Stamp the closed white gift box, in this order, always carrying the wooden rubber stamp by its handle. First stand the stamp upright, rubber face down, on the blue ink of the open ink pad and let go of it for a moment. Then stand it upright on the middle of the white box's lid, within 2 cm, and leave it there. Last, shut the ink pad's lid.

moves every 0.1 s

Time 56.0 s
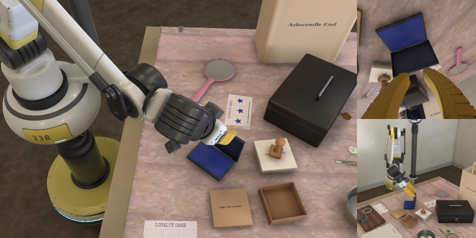C552 R526657364542579544434493575031e422558395

R517505519488504504500
R513509515491503503500
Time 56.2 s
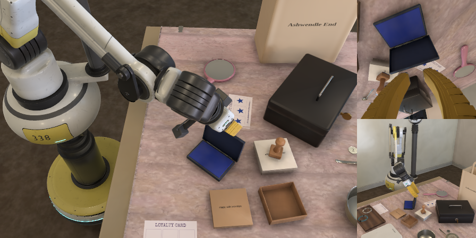C552 R529657368540584536436497577031e422556399

R510509510494502502500
R505506505496501501500
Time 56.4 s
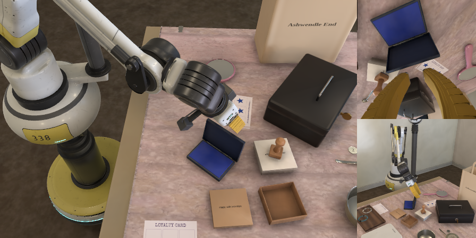C552 R531659370539586532437499578031e423556401

R502502502
hold
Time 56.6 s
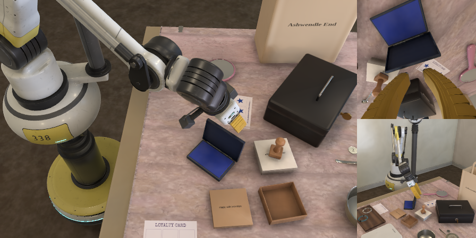C552 R532660371538587530438501578031e423556402

R500500500
R500501500500500501500
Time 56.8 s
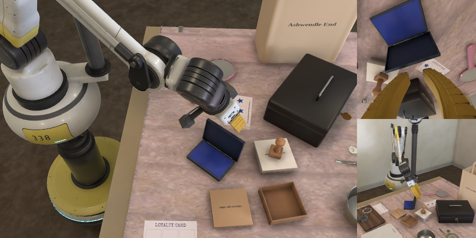C552 R532660371539587530438501578031e423556402

R501505502497500504500
R503510504494500508500
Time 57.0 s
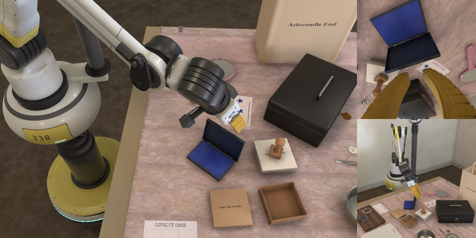C552 R532660371537589529438500578031e424557402

R504516505491499511500
R502519502490499513500
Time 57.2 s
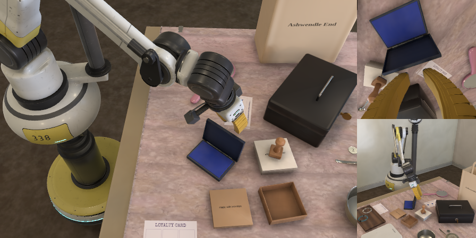C552 R533664372529593523437500578031e427558403

R497516496490500512500
R492511491491500510500
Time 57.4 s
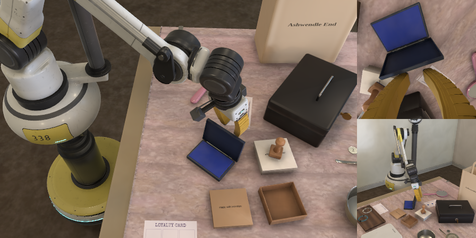C552 R533667371521596517437500578031e430560403

R486502485495500506500
R483496481
